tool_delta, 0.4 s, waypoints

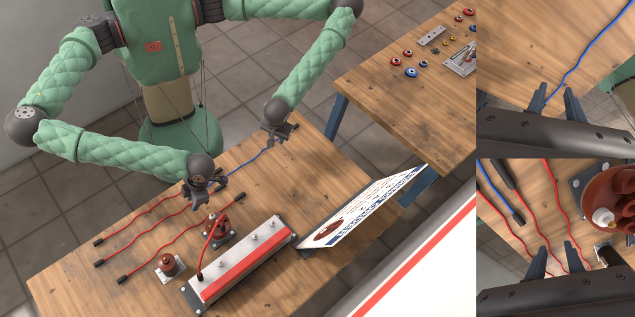R -152 1135 516, -20 97 -10, 41 -1 -91, 32. L 148 1141 785, 10 98 16, -86 1 50, 32. Base. Camera 1242, 0 85 52, 100 0 0

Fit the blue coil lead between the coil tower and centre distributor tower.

R541437526491458479500 L387486554512454531503 B500500500
